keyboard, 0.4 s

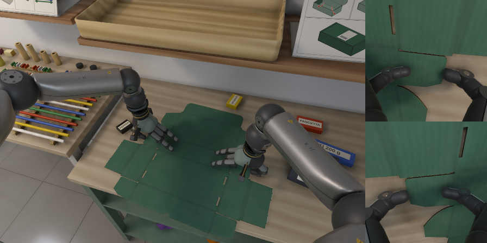R 168 760 437, -5 99 13, -92 -10 37, 46, tips 0 -34 128, 23 102 129, 0 30 131, -23 102 129. L -167 760 580, 10 99 -3, -92 10 38, 46, tips 0 34 128, 23 -103 129, 0 -30 130, -23 -103 129. Base. Camera 763, -4 75 66, 100 6 0

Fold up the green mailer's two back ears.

R> a4 r6 w2 x11 thumb 0 3 1 L> d5 r7 s2 x10 thumb 0 -3 1
